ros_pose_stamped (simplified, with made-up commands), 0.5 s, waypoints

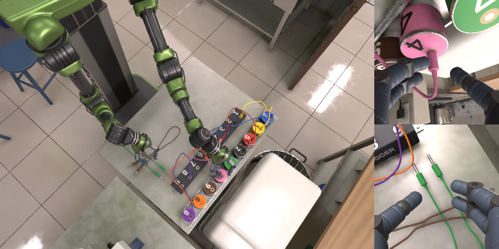R 552 -269 104, 50 -18 -84, -38 -92 -3, 36, tips 0 -27 145, 12 26 147, -12 26 146. L 862 -91 106, 56 -31 -77, 68 70 21, 29, tips 0 26 145, 12 -17 145, -12 -24 146. Base. Camera 856 -362 1369, -21 26 -94, 76 65 1
right_pose: {position: {x: 0.5518, y: -0.2695, z: 0.1037}, orientation: {x: 0.941, y: -0.190, z: 0.277, w: 0.041}}
right_gripper: {position: 0.0356}
right_thumb: {thumb_x: 0.0000, thumb_y: -0.0270, thumb_z: 0.1453}
right_index: {index_x: 0.0115, index_y: 0.0256, index_z: 0.1467}
right_middle: {middle_x: -0.0115, middle_y: 0.0259, middle_z: 0.1465}
left_pose: {position: {x: 0.8615, y: -0.0909, z: 0.1061}, orientation: {x: 0.386, y: 0.857, z: -0.030, w: 0.341}}
left_gripper: {position: 0.0290}
left_thumb: {thumb_x: 0.0000, thumb_y: 0.0256, thumb_z: 0.1449}
left_index: {index_x: 0.0115, index_y: -0.0167, index_z: 0.1452}
left_middle: {middle_x: -0.0115, middle_y: -0.0242, middle_z: 0.1460}
base: {forward: 0.0000, left: 0.0000, turn_left: 0.000}

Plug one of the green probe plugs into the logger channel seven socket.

right_pose: {position: {x: 0.5447, y: -0.2542, z: 0.0687}, orientation: {x: 0.879, y: 0.163, z: 0.441, w: 0.083}}
right_gripper: {position: 0.0358}
right_thumb: {thumb_x: 0.0000, thumb_y: -0.0269, thumb_z: 0.1453}
right_index: {index_x: 0.0115, index_y: 0.0258, index_z: 0.1467}
right_middle: {middle_x: -0.0115, middle_y: 0.0257, middle_z: 0.1465}
left_pose: {position: {x: 0.8423, y: -0.0799, z: 0.1739}, orientation: {x: 0.386, y: 0.857, z: -0.030, w: 0.341}}
left_gripper: {position: 0.0364}
left_thumb: {thumb_x: 0.0000, thumb_y: 0.0271, thumb_z: 0.1452}
left_index: {index_x: 0.0115, index_y: -0.0259, index_z: 0.1468}
left_middle: {middle_x: -0.0115, middle_y: -0.0262, middle_z: 0.1470}
base: {forward: 0.0004, left: -0.0001, turn_left: 0.000}
